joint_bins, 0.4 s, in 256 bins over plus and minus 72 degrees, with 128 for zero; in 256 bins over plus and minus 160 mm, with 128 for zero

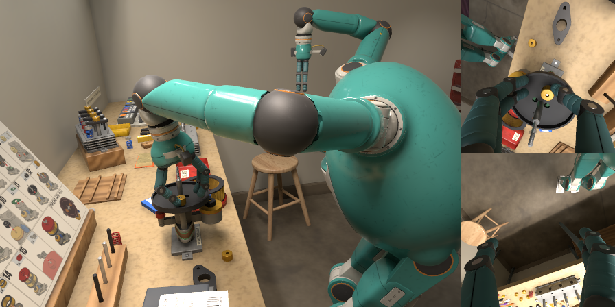R joints 103 135 -53 132 128 -101 -60, 248 -400 1082, 0 0 -100, 0 100 0, 126, tips 0 -75 146, 12 74 147, -12 74 147. L joints 117 97 -86 104 -62 93 75, 428 356 997, -14 -14 -98, 71 67 -20, 36, tips 0 29 146, 12 -23 146, -12 -23 146. Torso joints 416. Base. Camera 126 1020 1374, 27 -89 -37, -96 -26 -6

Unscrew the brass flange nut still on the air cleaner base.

128 128 128 128 128 128 128 255 128 128 128 128 128 128 128 128 128 127 119 129 119 127 129 128 57 128 129 128 128 128 128 128 128 128 128 128 128 128
